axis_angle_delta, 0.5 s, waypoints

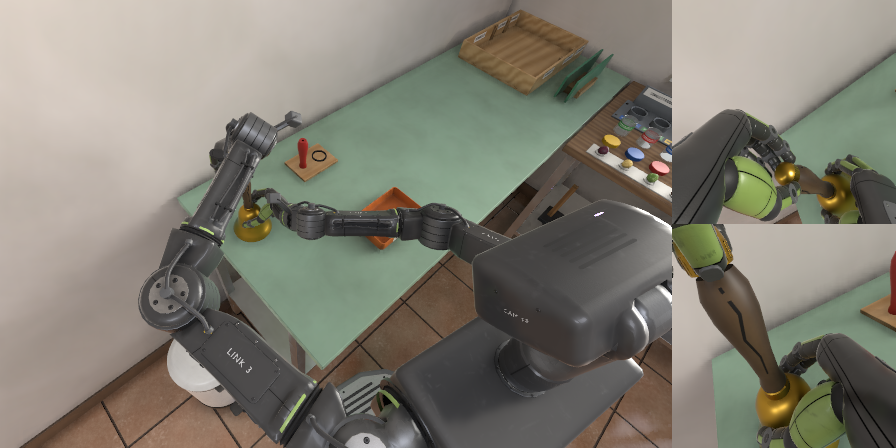R 647 142 61, 39 69 -61, 87 -48 0, 54, tips 16 10 124, 24 76 125, 7 82 125, -10 43 56, -22 41 51. L 642 137 215, 1 -1 -100, -98 -20 -1, 17, tips 14 -32 124, 22 -64 125, 4 -64 125, -13 -59 122, -28 -61 110. Base. Camera 56 287 855, 47 -34 -82, -51 -86 7

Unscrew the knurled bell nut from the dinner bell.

right position: 0.0 -0.1 -0.1; rotation: 0.14 0.92 -0.36 0.2; gripper: 3.9; thumb: 0.0 2.1 -0.3; index: -0.1 -0.9 -0.2; middle: 0.0 -0.9 -0.1; ring: 0.0 0.0 -0.1; little: 0.1 -0.1 0.1
left position: 0.3 -0.3 0.0; rotation: 0.00 0.01 1.00 39.4; gripper: 0.2; thumb: 0.0 -0.3 -0.1; index: -0.1 0.2 -0.1; middle: 0.0 0.1 0.0; ring: 0.0 0.0 0.0; little: 0.0 0.0 0.0
